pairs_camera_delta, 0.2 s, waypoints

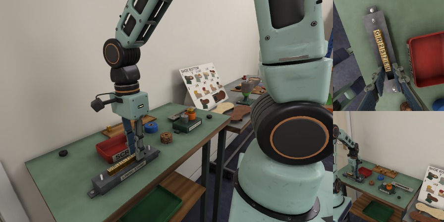R -93 120 510, 5 93 36, -75 -21 63, 22. Base. Camera 343, -5 -93 -36

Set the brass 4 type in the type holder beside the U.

position x=+0 y=-8 z=-3 rotation rx=+0.0 ry=+0.1 rz=+0.1 | base forward=+0 left=+0 turn_left=+0.0
